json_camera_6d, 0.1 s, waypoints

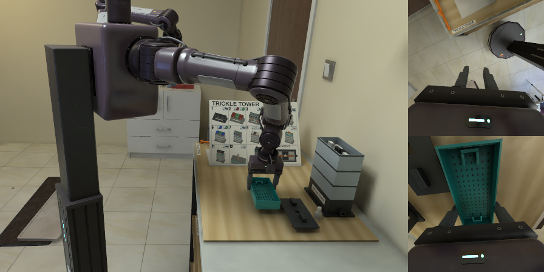R 207 181 1091, -5 85 52, -100 -4 -3, 80. L -148 -236 1385, -5 94 33, -39 29 -87, 34. Base. Camera 584, 5 -94 -34
{"right": {"position": [0.207, 0.181, 1.091], "rotation": [0.010, 0.518, -0.855, -0.999, -0.037, -0.035], "gripper": 0.080}, "left": {"position": [-0.148, -0.236, 1.385], "rotation": [0.918, 0.172, -0.358, -0.395, 0.291, -0.872], "gripper": 0.034}, "base": [0.000, 0.000, 0.000]}

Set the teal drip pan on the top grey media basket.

{"right": {"position": [0.209, 0.135, 1.074], "rotation": [0.019, 0.518, -0.855, -0.999, -0.032, -0.042], "gripper": 0.070}, "left": {"position": [-0.148, -0.236, 1.384], "rotation": [0.918, 0.171, -0.358, -0.395, 0.291, -0.871], "gripper": 0.034}, "base": [0.000, 0.000, 0.001]}
